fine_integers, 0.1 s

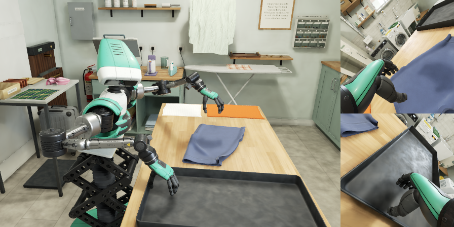R 372 -465 181, -13 0 -99, 99 -1 -13, 71, tips 15 4 124, 21 90 125, 4 90 126, -12 90 122, -28 90 109. L 604 108 300, 17 -7 -98, -89 42 -18, 71, tips 15 -4 125, 21 -90 125, 4 -89 125, -12 -90 122, -28 -92 108. Base. Camera 478 -1419 879, -7 93 -37, 100 8 0
37211,-46520,18119,-21595,-21453,1439,7068,1519,408,12435,2102,8982,12504,395,8970,12551,-1249,8975,12163,-2773,8994,10898,60417,10835,29976,-16206,25597,-2256,7066,1522,-383,12464,2097,-8958,12539,405,-8939,12532,-1225,-9004,12203,-2798,-9175,10836,0,0,0

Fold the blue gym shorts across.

36229,-46458,18139,-21581,-21440,1444,7072,1526,417,12438,2105,8986,12499,390,8982,12551,-1246,8991,12163,-2798,9160,10886,60416,10837,29979,-16205,25595,-2257,7089,1519,-401,12465,2091,-8988,12490,448,-8901,12486,-1221,-9007,12200,-2792,-9194,10840,-9,-19,1
